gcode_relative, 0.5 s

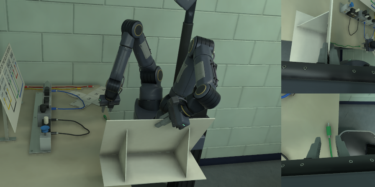R 328 -133 923, 5 -44 -90, -99 -11 0, 34. L 241 488 1202, 56 -43 -71, -3 -87 50, 3. Base. Camera 612 1435 1788, -26 -87 -42, -96 24 10

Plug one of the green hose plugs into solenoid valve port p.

T1 G91 G1 X0.7 Y-25.2 Z-48.8 A0.1 B0.4 C-2.3 S30.2
T2 G91 G1 X0.2 Y0.1 Z-0.1 A0.0 B0.0 C0.0 S0.3
